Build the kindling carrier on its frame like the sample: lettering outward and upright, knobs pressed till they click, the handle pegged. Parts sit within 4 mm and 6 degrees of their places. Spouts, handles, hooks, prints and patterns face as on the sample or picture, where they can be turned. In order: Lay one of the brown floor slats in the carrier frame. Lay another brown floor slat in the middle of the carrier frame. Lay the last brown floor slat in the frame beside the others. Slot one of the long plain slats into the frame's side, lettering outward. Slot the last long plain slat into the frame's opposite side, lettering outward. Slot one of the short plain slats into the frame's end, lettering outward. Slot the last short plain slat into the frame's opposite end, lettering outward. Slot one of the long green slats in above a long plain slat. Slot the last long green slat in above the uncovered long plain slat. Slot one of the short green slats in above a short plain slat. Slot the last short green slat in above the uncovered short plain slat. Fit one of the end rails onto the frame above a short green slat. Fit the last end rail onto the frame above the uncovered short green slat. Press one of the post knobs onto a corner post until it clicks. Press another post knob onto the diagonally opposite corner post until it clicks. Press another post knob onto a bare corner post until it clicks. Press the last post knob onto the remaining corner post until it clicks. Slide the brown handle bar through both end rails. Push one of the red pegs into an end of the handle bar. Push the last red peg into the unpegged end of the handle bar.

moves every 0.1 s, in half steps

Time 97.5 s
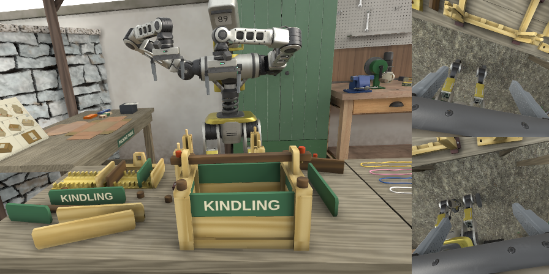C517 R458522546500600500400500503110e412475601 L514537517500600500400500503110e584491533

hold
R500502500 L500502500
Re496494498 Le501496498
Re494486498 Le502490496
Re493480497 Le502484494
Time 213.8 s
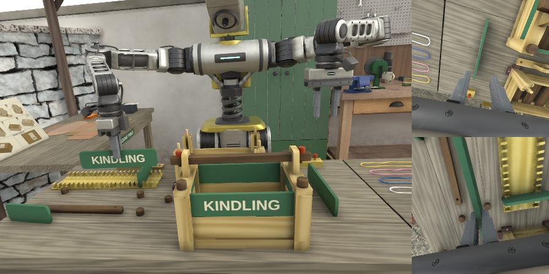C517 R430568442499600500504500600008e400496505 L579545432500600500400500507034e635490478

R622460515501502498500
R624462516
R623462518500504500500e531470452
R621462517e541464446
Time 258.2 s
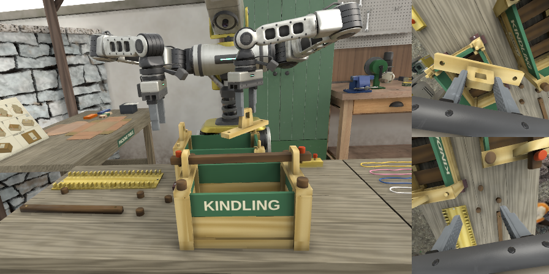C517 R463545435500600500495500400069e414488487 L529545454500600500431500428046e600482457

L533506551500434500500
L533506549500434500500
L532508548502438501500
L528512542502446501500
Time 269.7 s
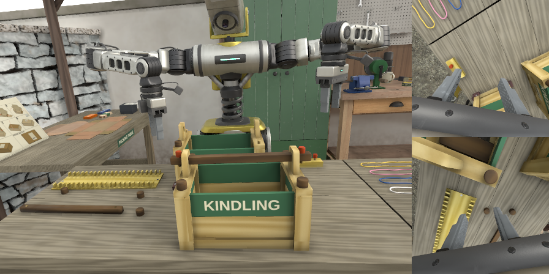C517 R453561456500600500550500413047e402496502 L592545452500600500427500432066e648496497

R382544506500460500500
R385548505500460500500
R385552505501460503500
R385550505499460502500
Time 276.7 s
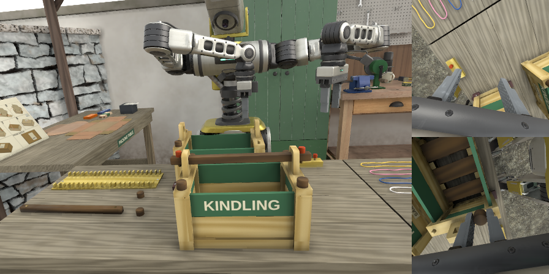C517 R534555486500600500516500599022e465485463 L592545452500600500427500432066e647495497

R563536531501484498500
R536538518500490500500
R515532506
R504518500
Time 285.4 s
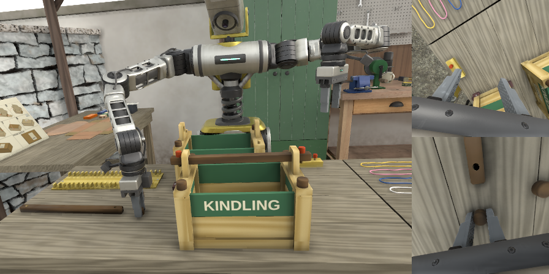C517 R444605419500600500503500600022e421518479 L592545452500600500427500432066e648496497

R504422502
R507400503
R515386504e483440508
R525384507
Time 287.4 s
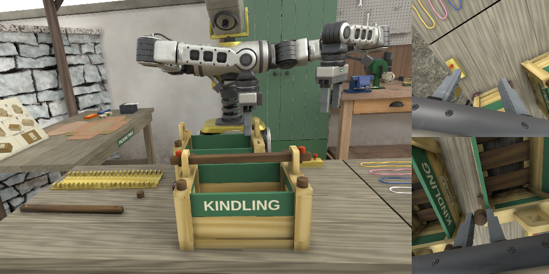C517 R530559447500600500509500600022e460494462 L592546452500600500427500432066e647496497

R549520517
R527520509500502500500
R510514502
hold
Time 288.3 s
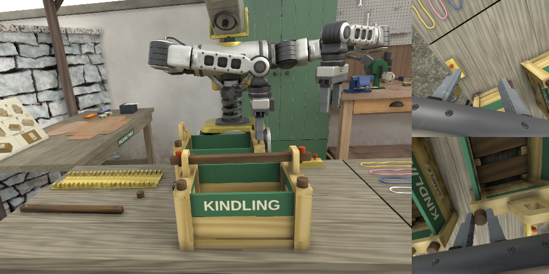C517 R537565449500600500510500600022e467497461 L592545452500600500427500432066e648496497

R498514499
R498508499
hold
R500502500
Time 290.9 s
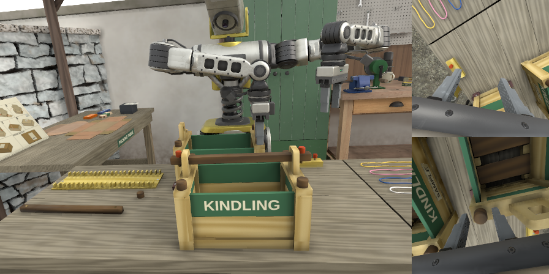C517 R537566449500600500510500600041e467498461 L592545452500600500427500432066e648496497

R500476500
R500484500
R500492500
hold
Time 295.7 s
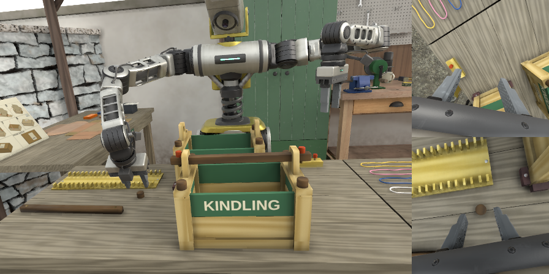C517 R438596441502587548600499498048e423514477 L592545452500600500427500432066e648496497

R499522497
hold
hold
hold
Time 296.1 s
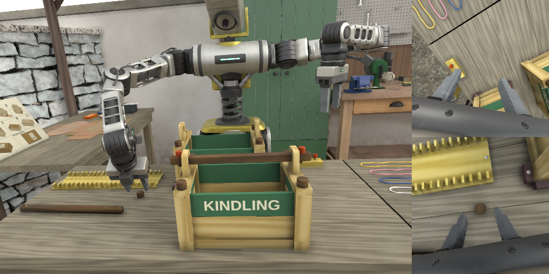C517 R438597441501588548600500498048e424516477 L592545452500600500427500432066e648496497

R501516509
R501532518
R501534522
R502526516
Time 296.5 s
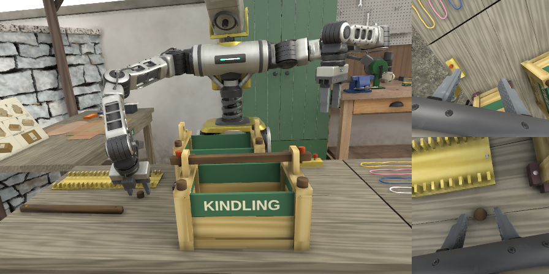C517 R438603444501588548600500498048e423518478 L592545452500600500427500432066e648496497

R501518509
R500510504
hold
hold
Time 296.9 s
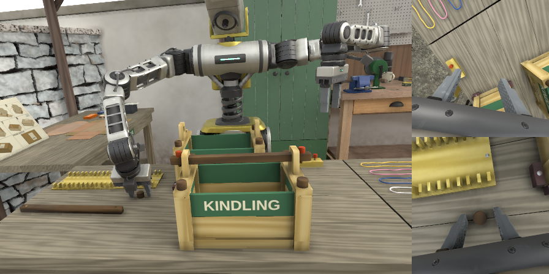C517 R439605445501588548600500498048e423519478 L592545452500600500427500432066e648496497

R500500500500500500460
R500500500500500500460
R500500500500500500460
R500500500500500500478
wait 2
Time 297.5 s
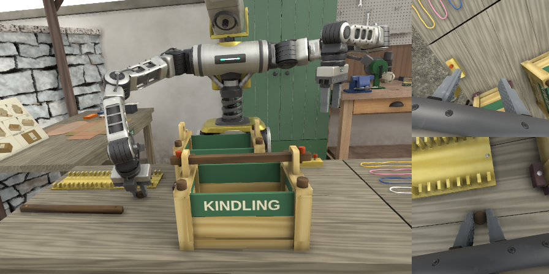C517 R439605445501588548600500498022e423519478 L592545452500600500427500432066e648496497

R500476500
R499448502
R499418513
R499398528500498500500
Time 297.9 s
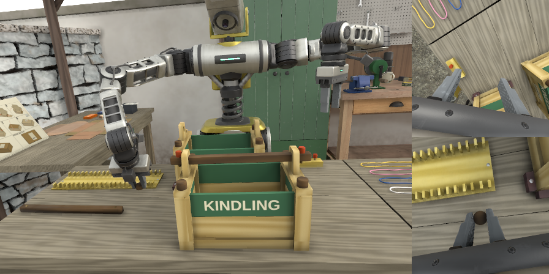C517 R439595446501588548600500498022e418513481 L592545452500600500427500432066e648496497

R496394550500494500500
R496404576500492500500
R496426601503490499500e442458580
R499446615503486499500e449470583
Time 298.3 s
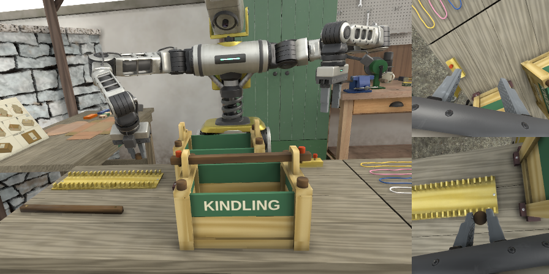C517 R438575461498589546600500504022e406502495 L592545452500600500427500432066e648496497

R512458618503484499500
R534462614503484499500
R563462597502484501500
R588464579502484501500
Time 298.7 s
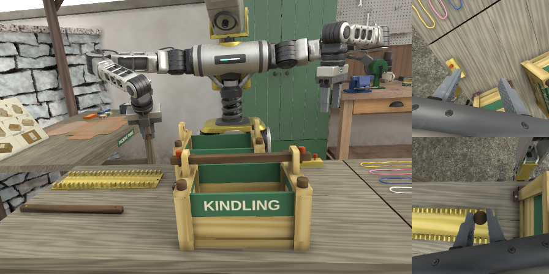C517 R445566485493589546599500516022e399499508 L592545452500600500427500432066e648496497

R606466556503484499500
R613470540503486499500e548476412
R605480530503488499500e562476405
R588492522503492499500
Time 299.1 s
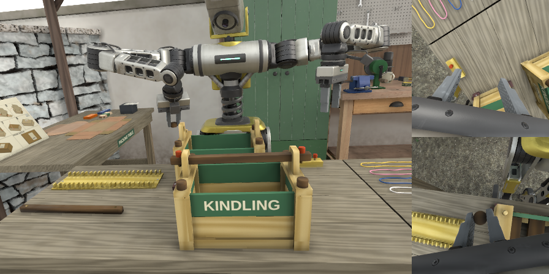C517 R467560494487588545596501527022e408495492 L592545451500600500427500432066e647496497

R561508515503494499500
R535516509
R516512503
R506506501
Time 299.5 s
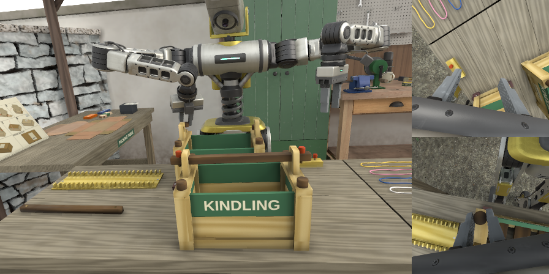C517 R476562496486588546596500529022e415495484 L592546452500600500427500432066e648496497

hold
hold
R500508500
R500518500
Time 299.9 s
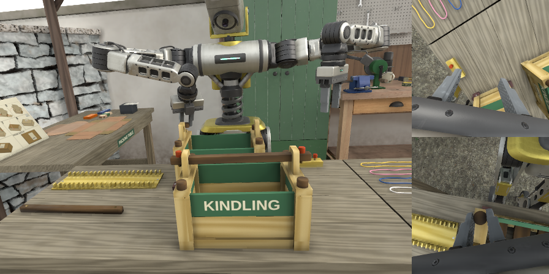C517 R476563496486588545596500529022e415496483 L592545452500600500427500432066e648496497

R500520500
R500514500
R500508500
R500504500
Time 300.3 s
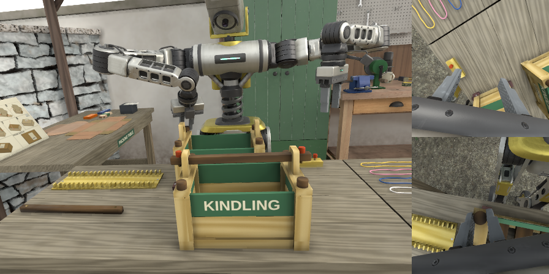C517 R476566496486588546596500529022e415498483 L592545452500600500427500432066e648496497

hold
hold
R500508500
R499514502
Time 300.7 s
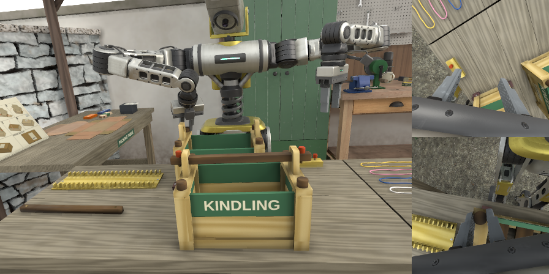C517 R476567496486588546596500529022e415498483 L592545452500600500427500432066e648496497

R499514502
R499516502
R499516502
hold
hold
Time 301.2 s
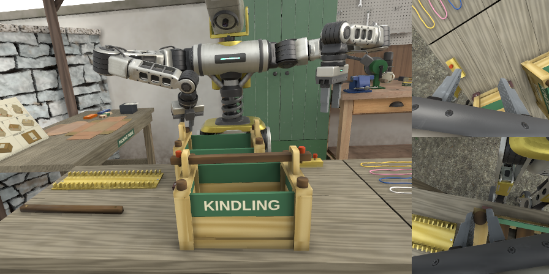C517 R476567496485588546596500530022e416499483 L592546452500600500427500432066e648496497

hold
R502508501
R500502500
R500500500
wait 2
R502500501500500500510
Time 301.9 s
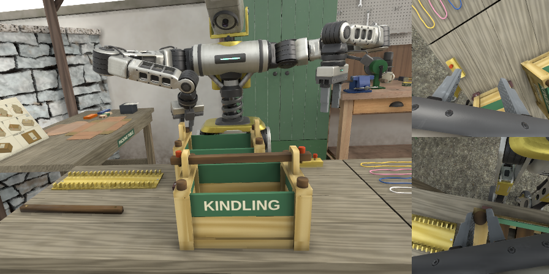C517 R476567496486588546596500529022e415499483 L592545452500600500427500432066e648496497

hold
hold
hold
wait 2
R498480499
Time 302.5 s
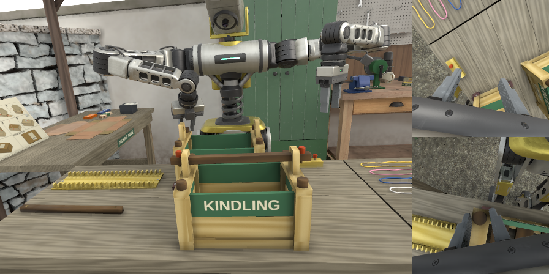C517 R476567496486588546596500529032e416499483 L592545452500600500427500432066e648496497

R498456499
R494428493497504501500
R485414485495510507500e486448527
R464428467490522518500
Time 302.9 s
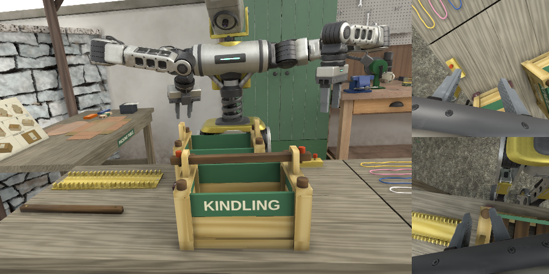C517 R473551494485589544597504524032e413491487 L592546452500600500427500432066e648496497

R443454450486536527512
R428492434482546532500
R419526426477550534500
R417548425474552535500
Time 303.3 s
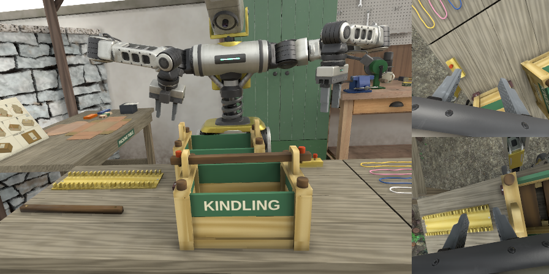C517 R458551480479591537595527488044e408488494 L592545452500600500427500432066e648496497

R417560425473552532500
R419564426471552531500
R419564426471550531500e499516497
R419564426470550529500e500516496
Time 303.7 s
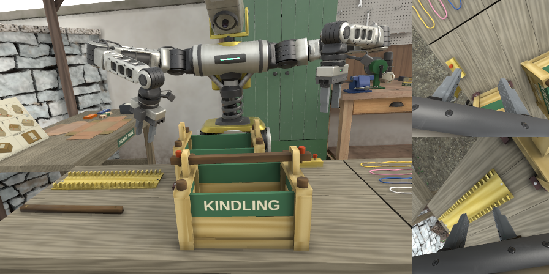C517 R440564464471591529575541448044e406492495 L592545452500600500427500432066e648496497

R419564424467550527500e501518494 L500500500
R419566424465552526500e506518487
R419566426466552524500e510522481
R419564426466550523500
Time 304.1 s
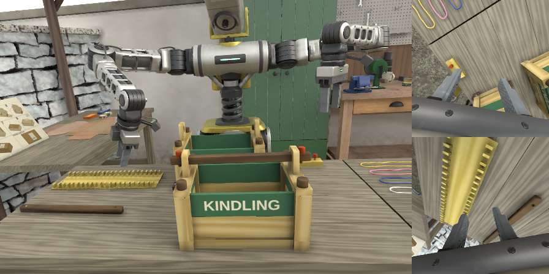C517 R423578448463591520541535415044e407496493 L592546452500600500427500432066e648496497

R419562424465550522500
R421562425463548521500
R424562428462546518500
R435554438466540514500
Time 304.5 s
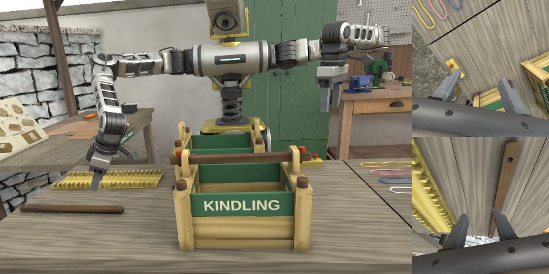C517 R406590433456589511503514401044e411504487 L592545452500600500427500432066e647496497

R448544449471534512500
R462532462479524508500
R476522475487514505500
R488510486492506503500
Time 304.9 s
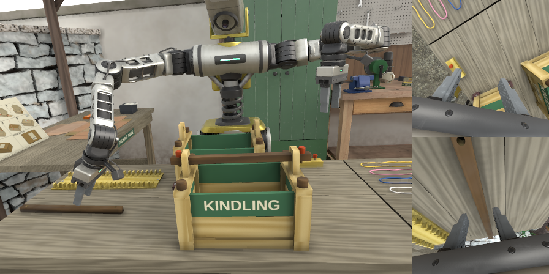C517 R399596426453588507487501401044e415510483 L592545452500600500427500432066e647496497

hold
hold
hold
R489520500
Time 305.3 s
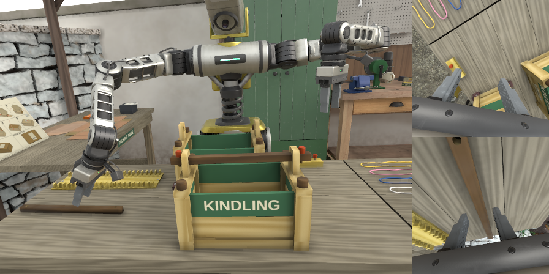C517 R399596426453588506487499401044e415510483 L592545452500600500427500432066e647496497

R480538500
R480542502
R484534502
R488520502
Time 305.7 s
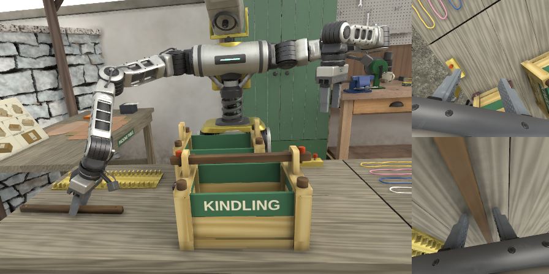C517 R395604426453588506487500401044e417515482 L592545452500600500427500432066e647496497

R494510499
hold
hold
R502500501500500500460
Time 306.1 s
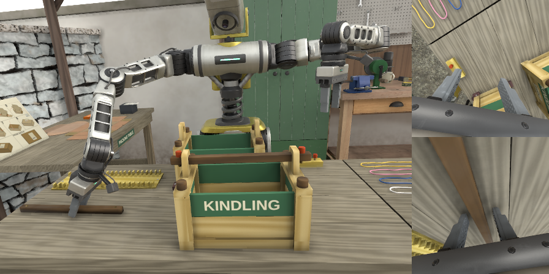C517 R394605426453588506487500401042e417516482 L592545452500600500427500432066e647496497

R500500500500500500460
R500500500500500500474
hold
hold
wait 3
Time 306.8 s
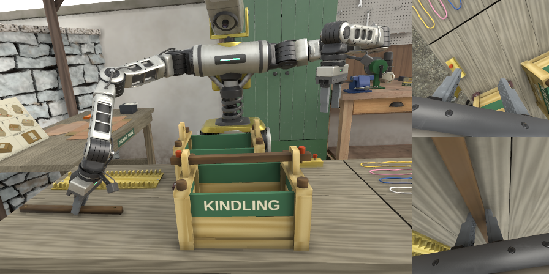C517 R394605426453588506487500401019e417516482 L592545452500600500427500432066e647496497

R500476500
R499450502501498498500
R500418504503494497500
R505396509507488494500e468436530
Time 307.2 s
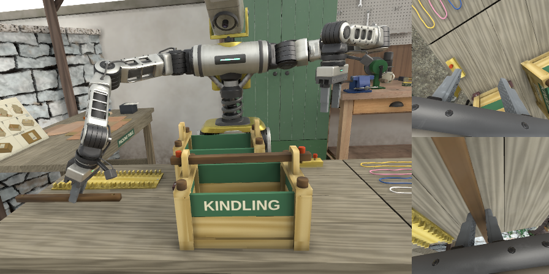C517 R395592427454588506490501400019e413510485 L592545452500600500427500432066e647496497

R510382517513474490500e464430543
R513386530520460484500e462438553
R516408535522448479500
R517432538523442477500
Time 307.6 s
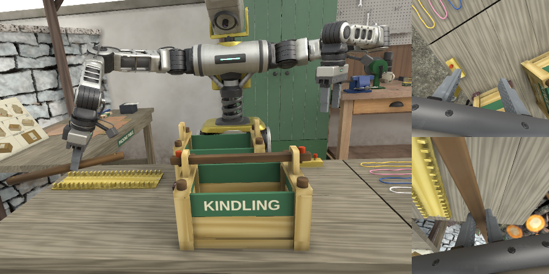C517 R398570433464593504523514404019e405497496 L592545452500600500427500432066e647496497

R520454539521438476500
R521466537518438477500
R518478538516438478500
R518486538514436478500
